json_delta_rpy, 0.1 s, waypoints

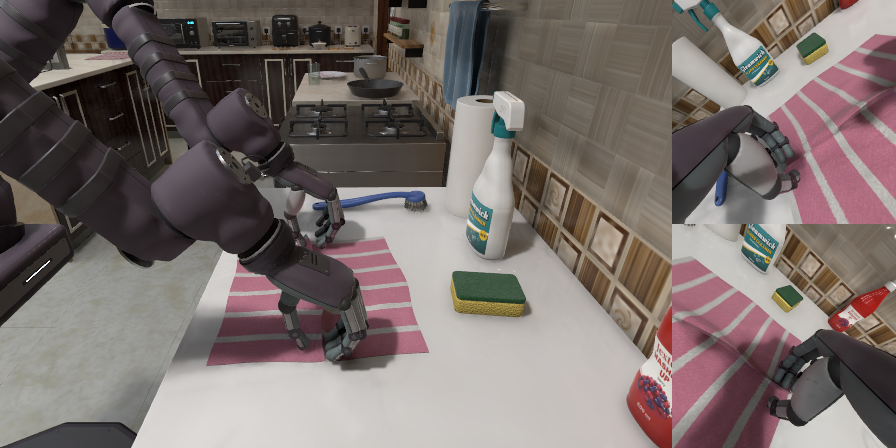R 690 -85 925, 0 0 -100, 100 10 0, 19, tips 15 20 139, 21 54 140, 4 53 140, -13 53 136, -27 55 121. L 666 166 925, 0 -1 -100, -100 -10 0, 17, tips 15 -23 140, 21 -56 140, 4 -55 140, -13 -53 136, -27 -55 121. Camera 713 -488 1306, -1 88 -47, 100 0 -1

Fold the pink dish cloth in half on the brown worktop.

{"right": {"position": {"x": 1.5, "y": 0.1, "z": -2.7}, "rotation": {"roll": 0.0, "pitch": -0.2, "yaw": 0.4}, "grip": 0.14, "thumb": {"thumb_x": 0.8, "thumb_y": -0.5, "thumb_z": 0.1}, "index": {"index_x": 0.0, "index_y": -4.0, "index_z": 0.0}, "middle": {"middle_x": 0.0, "middle_y": -5.0, "middle_z": 0.0}, "ring": {"ring_x": 0.0, "ring_y": -5.0, "ring_z": 0.0}, "little": {"little_x": 0.0, "little_y": -5.0, "little_z": 0.0}}, "left": {"position": {"x": -0.8, "y": 0.6, "z": -4.6}, "rotation": {"roll": 0.5, "pitch": -0.3, "yaw": -0.3}, "grip": 0.06, "thumb": {"thumb_x": 0.0, "thumb_y": -5.4, "thumb_z": -0.1}, "index": {"index_x": 0.0, "index_y": 5.0, "index_z": 0.0}, "middle": {"middle_x": 0.0, "middle_y": 5.0, "middle_z": 0.0}, "ring": {"ring_x": 0.0, "ring_y": 5.0, "ring_z": 0.0}, "little": {"little_x": 0.0, "little_y": 5.0, "little_z": 0.0}}}
